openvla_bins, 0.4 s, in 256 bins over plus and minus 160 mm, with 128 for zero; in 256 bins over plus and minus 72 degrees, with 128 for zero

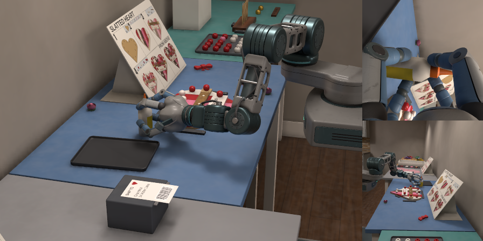R -103 -29 1765, -77 -9 63, 33 -90 28, 46, tips 0 -38 157, 24 0 157, 0 26 157, -40 0 157. Base. Camera 783, -1 -91 -41

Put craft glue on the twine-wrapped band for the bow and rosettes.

128 129 128 128 128 128 69 128 121 130 137 126 131 125 138 132 120 125 130 128 128 128
